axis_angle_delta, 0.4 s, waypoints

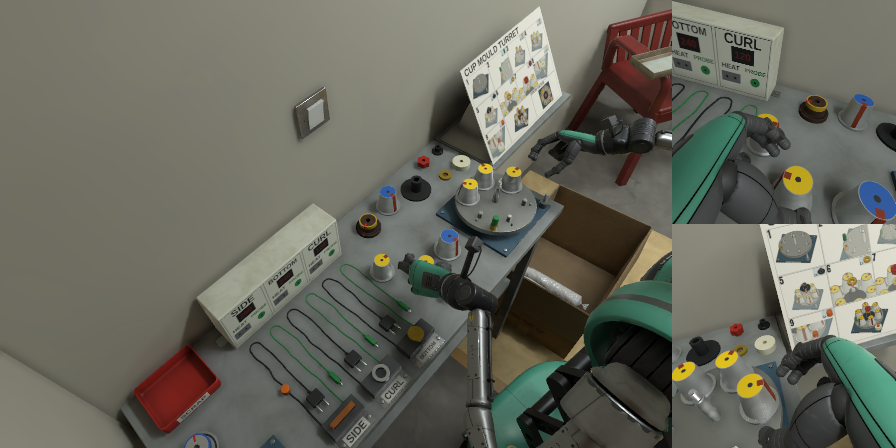R 477 -217 128, 24 67 -71, 94 -34 -1, 54, tips 15 12 125, 24 81 125, 6 81 125, -10 40 66, -21 39 59. L 458 193 85, 45 -55 -70, -77 -63 0, 64, tips 15 -7 124, 24 -86 126, 6 -86 125, -10 -41 66, -21 -39 59. Base. Camera 49 647 1000, 55 -30 -78, -58 -81 -10

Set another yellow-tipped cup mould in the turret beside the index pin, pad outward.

right position: 0.0 0.0 0.0; gripper: 5.5; thumb: 0.0 0.0 0.0; index: 0.0 0.0 0.0; middle: 0.0 0.0 0.0; ring: 0.0 0.0 0.0; little: 0.0 0.0 0.0
left position: 1.4 -0.6 -2.0; rotation: 0.39 0.50 0.77 0.5; gripper: 5.5; thumb: 0.0 -0.4 0.0; index: 0.0 0.2 0.0; middle: 0.0 0.3 0.0; ring: 0.0 0.1 0.0; little: 0.0 0.0 0.1
base: 0.0 0.0 0.0
